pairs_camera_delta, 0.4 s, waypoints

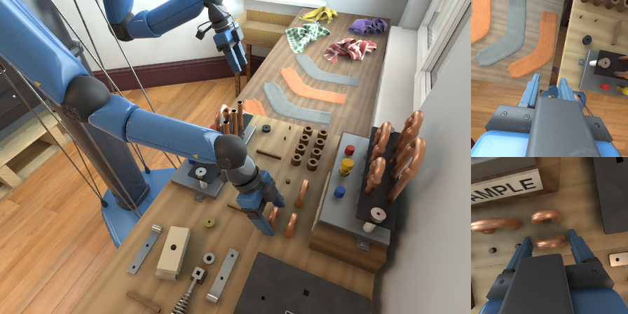R 95 150 671, 48 72 50, -41 69 -59, 74. L 13 -311 907, 38 72 58, -41 69 -59, 40. Base. Camera 628, -3 -66 -75

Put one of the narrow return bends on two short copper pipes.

R: position x=+0 y=+0 z=+0 rotation rx=+0.1 ry=+0.0 rz=-0.1 grip=-52 | L: position x=+0 y=+0 z=+0 | base forward=+0 left=+0 turn_left=+0.0
